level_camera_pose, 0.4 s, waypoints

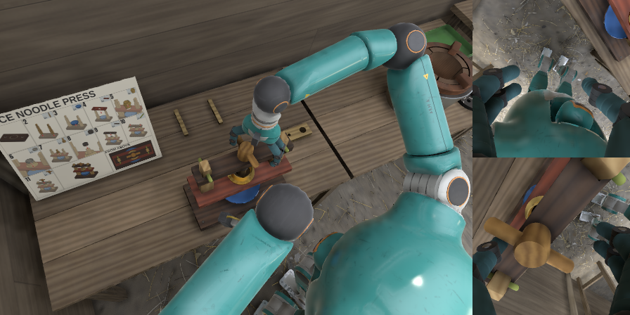R 111 715 380, -1 100 0, 92 1 -40, 101, tips 0 -60 146, 12 58 146, -12 58 146. L 96 618 115, 0 100 -1, 34 1 94, 71, tips 0 45 146, 12 -43 147, -12 -43 147. Base. Camera 1020, 8 89 45, 100 -9 0
R528679345499600500592501460101t500500500i500500500m500500500 L524654279500600499534501594071t500500500i500500500m500500500 B500500500

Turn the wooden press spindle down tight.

R543679346499600501592501460101t500499500
